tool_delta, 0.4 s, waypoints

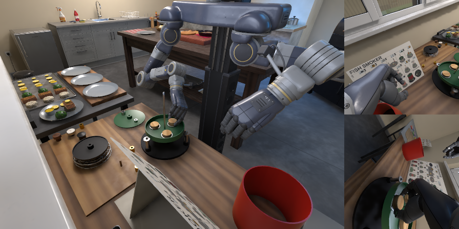R 4 481 662, -43 86 -26, 53 1 -85, 21, tips 16 21 124, 15 69 125, 7 45 62, -10 43 56, -22 41 51. L 155 302 379, -19 93 33, 86 0 50, 9, tips 15 -30 124, 15 -64 126, 6 -44 74, -10 -40 66, -21 -39 60. Base. Camera 582, 0 56 83, 100 0 0

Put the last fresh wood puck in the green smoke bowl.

R504500507500500500485t501515497i502487496m500500500r500499500l501500500 L500500500t500500500i500500500m500501500r500500500l500500499 B500500500
